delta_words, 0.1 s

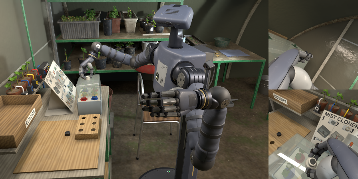R -317 586 1421, 20 91 -36, -94 8 -32, 24, tips 15 26 124, 24 65 125, 6 66 125, -10 42 56, -22 42 51. L 47 298 577, -96 13 23, 27 36 89, 96, tips 15 12 123, 21 -106 124, 4 -106 125, -13 -107 122, -28 -104 102. Base. Camera 828, 0 43 90, 100 0 0

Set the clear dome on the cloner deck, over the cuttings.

R down 14 tipaway 1 close 15t502520494i498490497m500490497r500500500l501500500 L right 0 B500500500
